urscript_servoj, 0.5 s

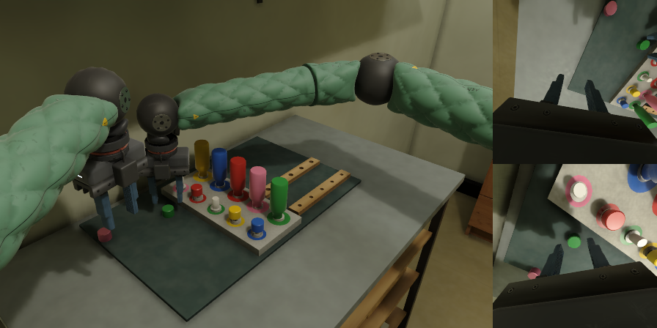R joints 92 16 -95 78 -87 86 -75, 882 70 57, 0 0 -100, -68 -73 0, 46. L joints 102 52 -93 107 -82 94 -116, 756 257 182, 0 -1 -100, 15 -99 0, 41. Torso joints 589. Base. Camera 236 523 610, 57 -64 -51, -74 -67 1
servoj([1.6125, 0.2734, -1.6599, 1.3535, -1.5246, 1.4965, -1.3155]) # right
rq_move(148) # right
servoj([1.7721, 0.8998, -1.6198, 1.8599, -1.4254, 1.6320, -2.0302]) # left
rq_move(160) # left
set_torso([0.589])
set_base([0.000, 0.000, 0.0000])

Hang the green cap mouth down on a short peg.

servoj([1.5936, 0.2718, -1.6683, 1.3524, -1.5392, 1.4795, -1.3142]) # right
set_base([0.000, 0.000, -0.0001])
